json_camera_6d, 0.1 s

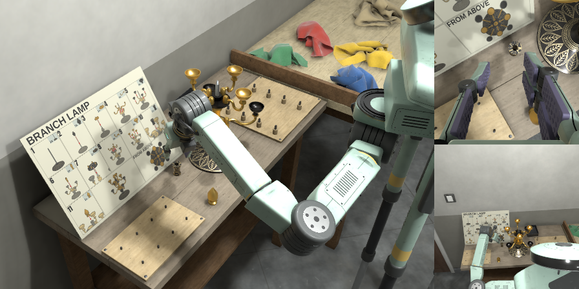R -110 17 1301, -22 40 89, 91 -26 34, 43. Base. Camera 981, 2 -77 -64
{"arm": {"position": [-0.110, 0.017, 1.301], "rotation": [-0.363, -0.881, 0.303, 0.906, -0.258, 0.335], "gripper": 0.043}, "base": [0.000, 0.000, 0.000]}

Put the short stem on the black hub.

{"arm": {"position": [-0.109, 0.031, 1.340], "rotation": [-0.363, -0.881, 0.304, 0.906, -0.257, 0.337], "gripper": 0.044}, "base": [0.000, 0.000, 0.000]}
